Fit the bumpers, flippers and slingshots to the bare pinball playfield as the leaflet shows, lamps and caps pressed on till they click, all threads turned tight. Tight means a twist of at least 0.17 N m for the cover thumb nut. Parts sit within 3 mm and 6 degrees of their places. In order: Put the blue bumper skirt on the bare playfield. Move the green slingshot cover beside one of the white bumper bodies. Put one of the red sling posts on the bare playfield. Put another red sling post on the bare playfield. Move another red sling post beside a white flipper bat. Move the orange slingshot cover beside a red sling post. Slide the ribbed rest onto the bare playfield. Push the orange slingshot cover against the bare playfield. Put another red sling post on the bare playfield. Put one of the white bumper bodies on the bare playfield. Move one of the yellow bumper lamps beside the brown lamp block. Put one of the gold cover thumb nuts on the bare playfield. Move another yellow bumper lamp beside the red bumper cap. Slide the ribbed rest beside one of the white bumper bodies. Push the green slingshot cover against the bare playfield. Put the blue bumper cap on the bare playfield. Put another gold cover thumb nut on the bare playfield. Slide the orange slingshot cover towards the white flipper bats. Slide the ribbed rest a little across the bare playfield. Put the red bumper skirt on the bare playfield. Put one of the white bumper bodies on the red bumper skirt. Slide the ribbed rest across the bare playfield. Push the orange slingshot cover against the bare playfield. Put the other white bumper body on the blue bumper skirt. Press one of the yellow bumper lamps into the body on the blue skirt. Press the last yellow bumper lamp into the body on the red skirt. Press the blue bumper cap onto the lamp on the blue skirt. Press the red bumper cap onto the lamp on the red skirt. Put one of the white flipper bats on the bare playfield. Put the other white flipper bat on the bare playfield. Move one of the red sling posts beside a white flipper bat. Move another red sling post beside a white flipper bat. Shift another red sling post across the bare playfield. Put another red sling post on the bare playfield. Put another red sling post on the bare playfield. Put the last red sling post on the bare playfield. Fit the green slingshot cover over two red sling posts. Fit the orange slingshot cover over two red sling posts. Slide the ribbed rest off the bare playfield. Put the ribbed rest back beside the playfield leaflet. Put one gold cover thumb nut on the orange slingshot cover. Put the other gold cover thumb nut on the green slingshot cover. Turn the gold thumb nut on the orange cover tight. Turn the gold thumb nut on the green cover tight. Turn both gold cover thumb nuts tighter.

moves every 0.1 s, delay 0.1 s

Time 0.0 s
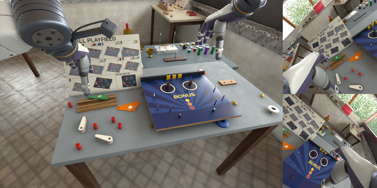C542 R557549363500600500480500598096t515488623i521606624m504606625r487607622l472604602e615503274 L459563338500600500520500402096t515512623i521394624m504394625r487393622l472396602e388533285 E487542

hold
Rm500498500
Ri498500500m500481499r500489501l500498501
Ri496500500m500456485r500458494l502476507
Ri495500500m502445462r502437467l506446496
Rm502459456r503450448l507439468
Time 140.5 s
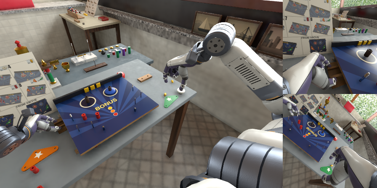C540 R533582363500600500430500572037t515511625i515583626m506543574r490540566l478539560e611576310 L405629352548577543566500425022t516479624i516430625m507455563r490457556l478459551e378574235 E461540

L504501505t502477494i502521493e503501506
L501501502t502476494i502522493e501501501
Lt503476494
hold
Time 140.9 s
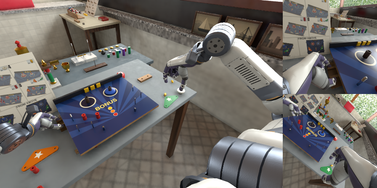C540 R533582363500600500430500572037t515511625i515583626m506543574r490540566l478539560e611576310 L406629353548577542566500425022t515479624i515430625m507455563r490457556l478459551e378574236 E461540

L500501501t502488498i502511498
L500500501t499500500i501500500
L500499501t500502500i500498500
Lt500504500i500496500
L501498501t500509500i499490500m500501503r500501502l500501501
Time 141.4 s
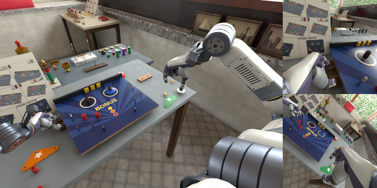C540 R533582363500600500430500572037t515511625i515583626m506543574r490540566l478539560e611576310 L406629353548577542566500425026t515482624i515428625m507455563r490457556l478459551e378574236 E461540

Lt500509500m500501506r500503503l501503503
L500496500t500504500r500502506l501502505
L499492500m500500506r500501504
L495486496t500498500m500500506r500500503l500500502
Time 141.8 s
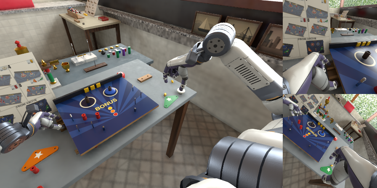C540 R533582363500600500430500572037t515511625i515583626m506543574r490540566l478539560e611576310 L406627353548577543567500425037t515489624i515419626m507457569r490460561l479461555e378573236 E461540

L489480490r500500502l500499503
L486480487r500500502
L487485488r500500502
L493492493r500500502l500500501
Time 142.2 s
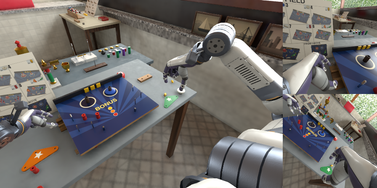C540 R533582363500600500430500572037t515511625i515583626m506543574r490540566l478539560e611576310 L401620349548577543567500425035t515488624i515419626m507457574r490460564l479460558e375569231 E461540

L497497497r500500502
Ll500501501
hold
hold
L500493500
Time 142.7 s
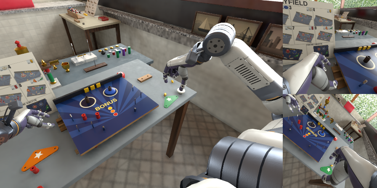C540 R533582363500600500430500572037t515511625i515583626m506543574r490540566l478539560e611576310 L401619348548577543567500425035t515488624i515419626m507457574r490460566l478461559e374568230 E461540

L500485500e498488499
L500473500e497482498
L500467500e497479498
L500468500
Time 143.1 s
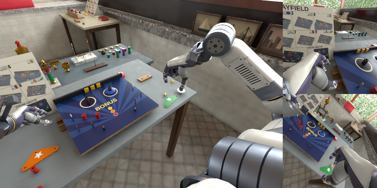C540 R533582363500600500430500572037t515511625i515583626m506543574r490540566l478539560e611576310 L400610348548577543567500425035t515488624i515419626m507457574r490460566l478461559e373562230 E461540

L500477500
L500488500
hold
hold
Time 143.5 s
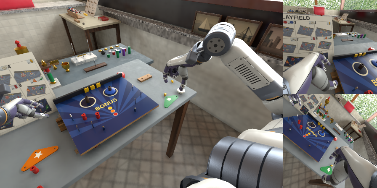C540 R533582363500600500430500572037t515511625i515583626m506543574r490540566l478539560e611576310 L401604348548577543567500425035t515488624i515419626m507457574r490460566l478461559e373559229 E461540

hold
B500503495
B500513481
B500525463
B499535447
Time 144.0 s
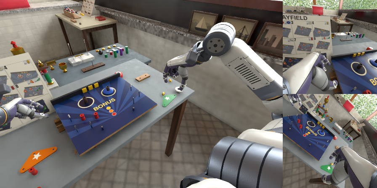C540 R533582363500600500430500572037t515511625i515583626m506543574r490540566l478539560e610576309 L400604348548577542567500425035t515488624i515419626m507457574r490460566l478461559e372559229 E460540

B498539441
B497536445
B496526459
B497514478
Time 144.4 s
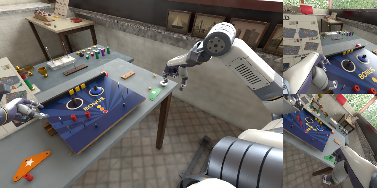C540 R533581363500600500430500572037t515511625i515583626m506543574r490540566l478539560e611576311 L401604349548577543567500425035t515488624i515419626m507457574r490460566l478461559e373559230 E461540

hold
hold
hold
hold
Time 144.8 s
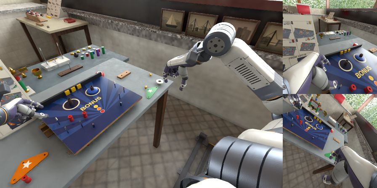C540 R533582363500600500430500572037t515511625i515583626m506543574r490540566l478539560e611576310 L400604348548577543567500425035t515488624i515419626m507457574r490460566l478461559e373559229 E461540

hold
hold
hold
hold
hold
